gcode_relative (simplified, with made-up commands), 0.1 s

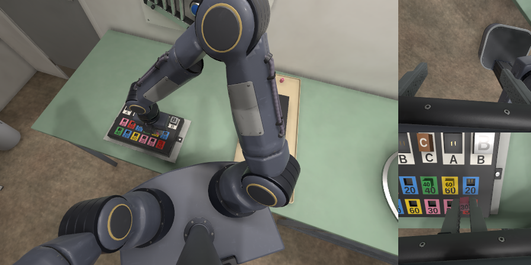R 346 65 109, 0 0 -100, -47 -88 0, 13. L 171 461 356, 0 0 -100, 10 -99 0, 110. Base. Head -15 66. Camera 29 -14 744, 39 -11 -91, -26 -97 0

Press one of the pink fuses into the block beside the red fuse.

T1 G91 G1 X-1.5 Y9.2 Z-7.5 A0.0 B0.0 C-1.4 S0.0
